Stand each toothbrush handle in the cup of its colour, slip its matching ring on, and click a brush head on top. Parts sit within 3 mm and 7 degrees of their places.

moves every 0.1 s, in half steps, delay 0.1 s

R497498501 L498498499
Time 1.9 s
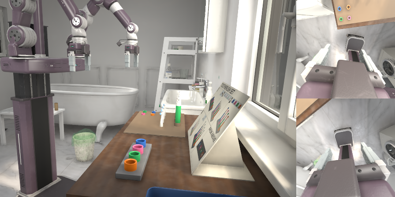C511 R417519532501600500455500411094e372408537 L476515603501600500454500411094e425412615

B501499503
B504498509
B508496518
R499500497 B511493528
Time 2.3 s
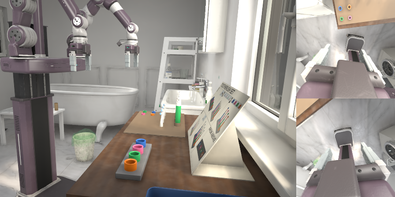C511 R419518533501600500458500409094e375408536 L477515605501600500457500410094e426412616

B515491537
B519489545
B522488553
B524486559
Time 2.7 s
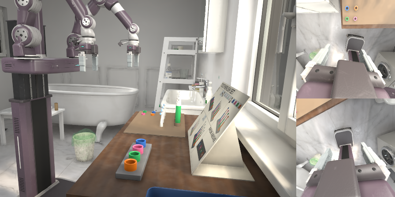C511 R433518536501600500472500404094e387408532 L479515616501600500471500404094e426412618

B527485565
B529484571
B532483576
B533483579
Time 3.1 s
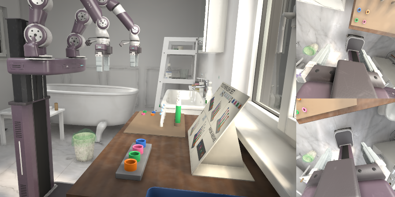C511 R451518543501600500494500400094e406408530 L479515632501600500493500400094e427412622

B534483580
B534482582
B534482582
B533482580
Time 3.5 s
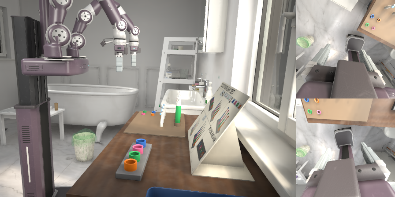C511 R470519556501600500519500402094e429408532 L475515649501600500518500402094e427412627

B532483577
B531483574
L496498500 B530484570
B527486564
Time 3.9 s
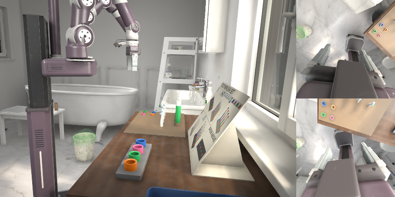C511 R483519572500600500539500408094e449408539 L468515663501600500539500408094e426412631

B524487559
B521488551
B518490544
B514492535
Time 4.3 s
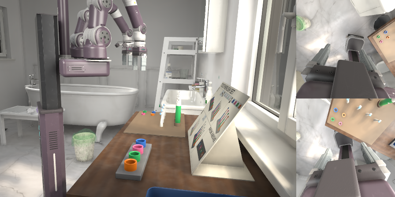C511 R490519583500600500552500414094e462408547 L462515671501600500551500414094e424412634

B510494526
B507495517
B503498508
hold
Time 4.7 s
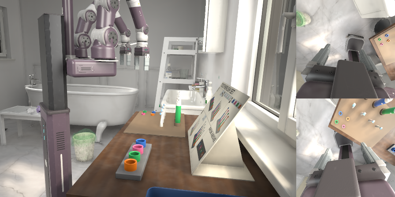C511 R492519587500600501556500417094e466408550 L459515674500600500556500417094e423412635

hold
hold
hold
hold
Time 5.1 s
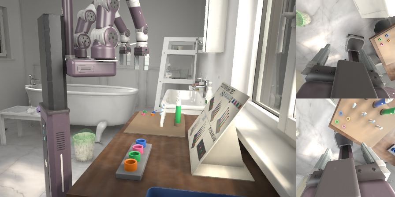C511 R491518587501600500556500417094e466408550 L459515674501600500556500417094e424412635

R523506493500506500500
R547516489500512500500
R573524486500522500500
R592532484500532500460
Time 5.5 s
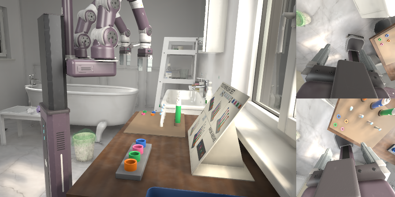C511 R503523585500600500546500411091e472411552 L459515674501600500556500417094e424412635

R602534482501536498460
R602534482499536497467
R602534482499536497500
R602536482501536498500
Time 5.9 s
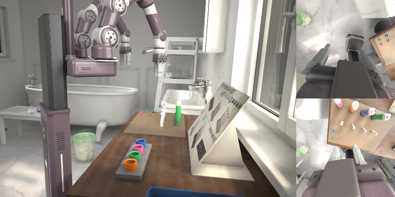C511 R523529582499600500524500403043e488419555 L459515674501600501556500417094e423412635

R604540481501538498500
R602544482499538497500
R592546484499534497500
R577548488499530497500
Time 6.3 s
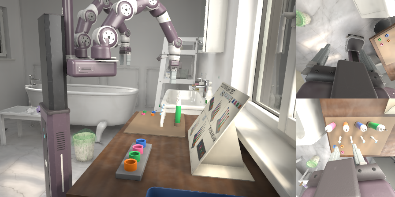C511 R544539578499600500497500400043e503432555 L459515674501600501556500417094e423412635

R546544491499522497500
R522536495502512496500
R505520498502506496500
hold
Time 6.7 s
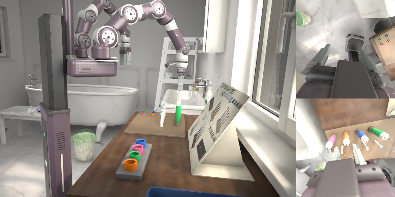C511 R551547577500600500486500401043e508439555 L459515674501600501556500417094e423412635

R498498499
hold
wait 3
R498496499
hold
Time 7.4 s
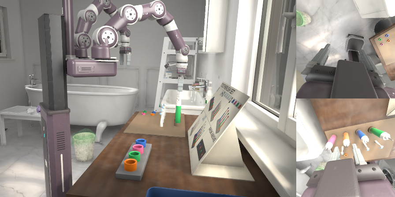C511 R551547577500600500485500401043e508439555 L459515674500600500556500417094e423412635

hold
hold
R495516496
R494534495
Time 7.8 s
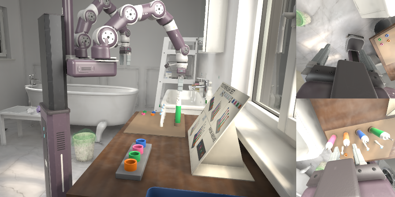C511 R551548577500600500485500401043e509440555 L459515674501600500556500417094e423412635

R495550496
R497562496
R497564496500500500500
R496560498
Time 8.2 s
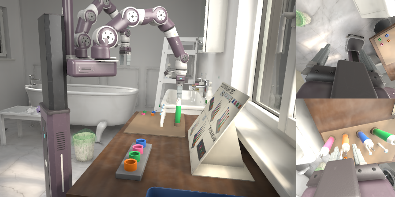C511 R550562577500600500485500401043e512449557 L459515674501600501556500417094e423412635

R496548498
R498532499
R498516499
hold
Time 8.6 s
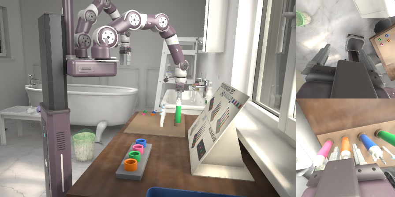C511 R550569577500600500485500401043e514455558 L459515674501600501556500417094e423412635

hold
R498496499500500500479
hold
hold
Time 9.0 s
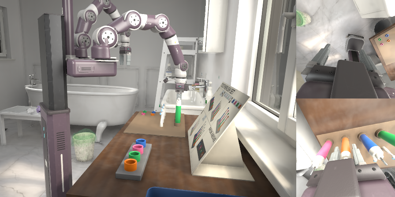C511 R550569577500600500485500401028e514455558 L459515674500600500556500417094e423412635

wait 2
R501498498500500500493
R499498497500500500504
R498498499
hold
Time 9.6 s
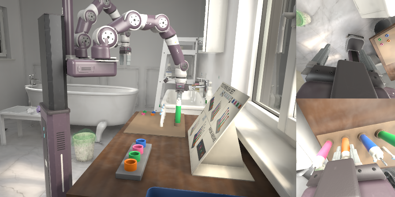C511 R550569577500600500485500401027e514455558 L459515674500600501556500417094e423412635

hold
hold
R498474499
R497448496
R485430490
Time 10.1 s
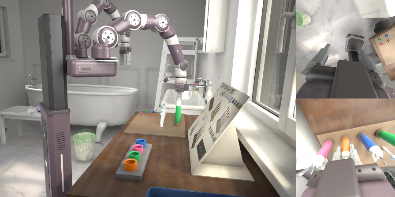C511 R550565577500600500485500401027e513451557 L459515674500600500556500417094e423412635

R468422483
R452420466
R440426449
R435440432
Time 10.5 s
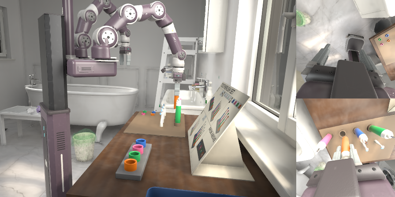C511 R543549571500600500485500401027e504434552 L459515674500600500556500417094e423412635

R437454417499500502500
R444466407
R450478401
R456486397
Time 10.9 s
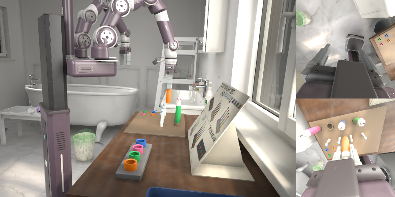C511 R530540554501600501486501401027e496422540 L459515674500600500556500417094e423412635

R459492394
R463498392
R467500392
R469504392
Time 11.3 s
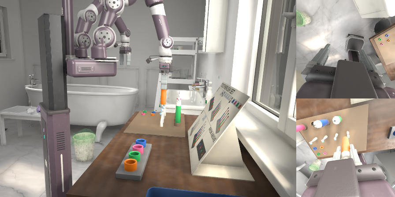C511 R522539531500600501486501401027e493419527 L459515674500600500556500417094e424412635

R471506389500500500500
R473506390
R474508391
R474510391
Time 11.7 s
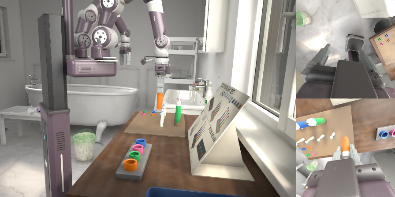C511 R515541505500600501486502401027e491419512 L459515674500600500556500417094e424412635

R474510391
R474510391
R474512391
R475512389
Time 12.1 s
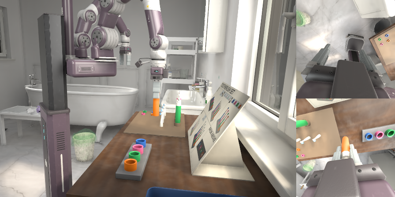C511 R510544482500600501486501401027e488423496 L459515674500600500556500417094e424412635

R474510391
R473510390
R473510390
R472510391
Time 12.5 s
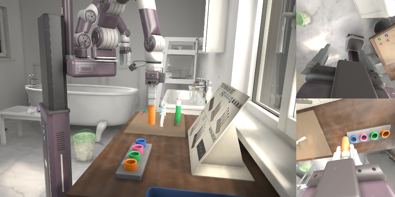C511 R506546461500600501486501401027e484428482 L459515674500600500556500417094e424412635

R471510393
R468510390
R467508392
R465508393498500499500
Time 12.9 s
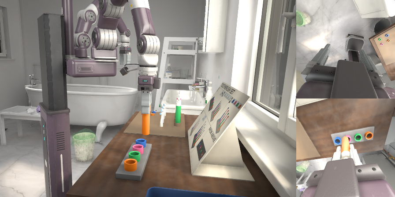C511 R499548438500600501486501401027e479435470 L459515674500600500556500417094e424412635

R465510397
R468512409
R472514427
R480518453
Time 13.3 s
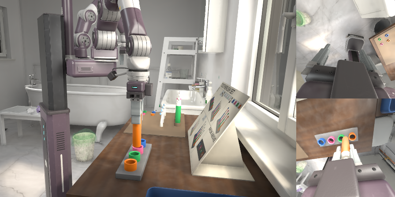C511 R492551416500600501486501401027e474445460 L459515673501600501556500417094e424412635

R489520477
R494514493
hold
hold
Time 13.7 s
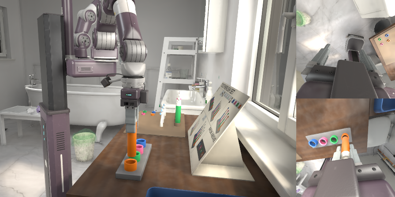C511 R491554413500600500486500401027e473448458 L459515673501600501556500417094e424412635

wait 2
R499498502
hold
R498498504
hold
R499496502
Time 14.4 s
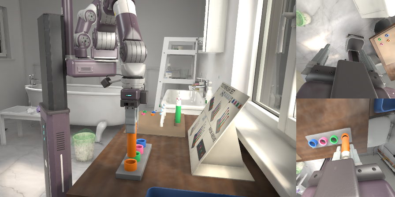C511 R491554413500600500485500401027e473448458 L459515674500600501556500417094e424412635

hold
R499498502
R496508503
R494518504
R494522504
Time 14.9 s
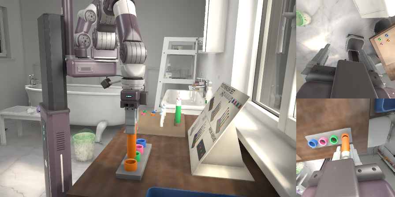C511 R490557413500600500486500401027e473450458 L459515674500600501556500417094e424412635

R496522503
R496520503
R497516501
R497514501
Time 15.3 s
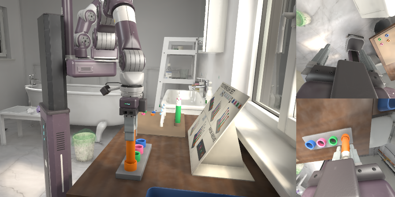C511 R490562413500600500486500401027e473453457 L459515673500600501556500417094e424412635

R499514502
R499514502
R499512502
R499508502
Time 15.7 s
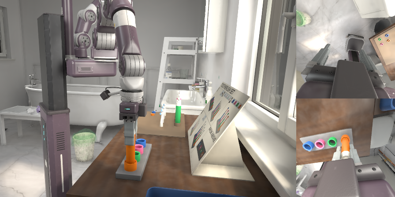C511 R490565413500600500486500401027e474456456 L459515673500600501556500417094e424412635

hold
hold
R499498502500500500516
hold
hold
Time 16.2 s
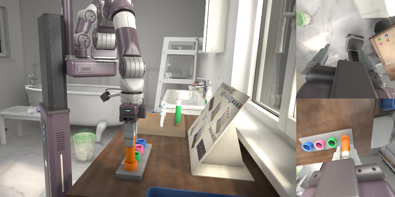C511 R490566413500600500485500401043e474456456 L459515674500600501556500417094e424412635

hold
R502496501
R520490500
R542484504
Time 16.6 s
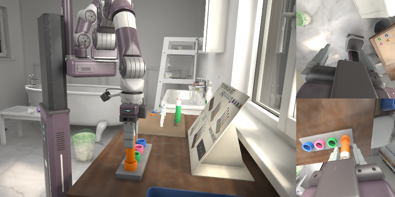C511 R492565413500600500485500401043e475456456 L459515674501600501556500417094e424412635

R560478522
R565474544
R561472571
R554474587
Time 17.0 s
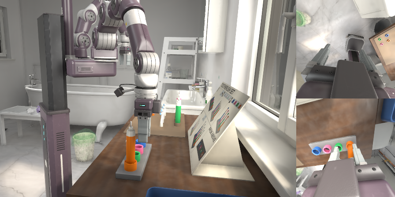C511 R504561419500600500485500401043e483451462 L459515673500600501556500417094e424412635

R546474599
R538476602
R534478602
R533478604
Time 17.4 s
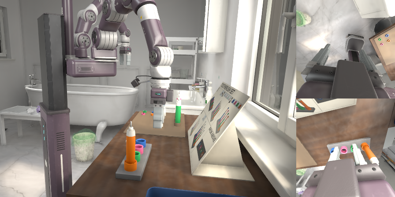C511 R514556441500600499485499401043e490441474 L459515674500600501556500417094e424412635

R529480607
R529480607
R527482606
R527482606
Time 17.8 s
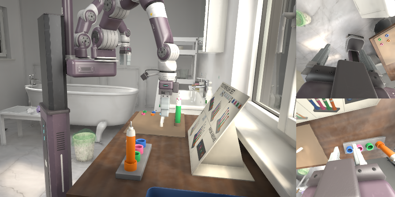C511 R521552463500600499485499401043e495434487 L459515674500600501556500417094e424412635

R527482606
R530484605
R530486605502500501500
R528486604
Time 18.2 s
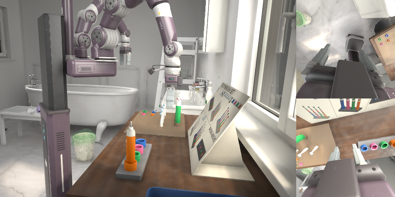C511 R528549486500600499485499401043e500430502 L459515674500600501556500417094e424412635

R527486606
R528488604
R529490607
R530492605
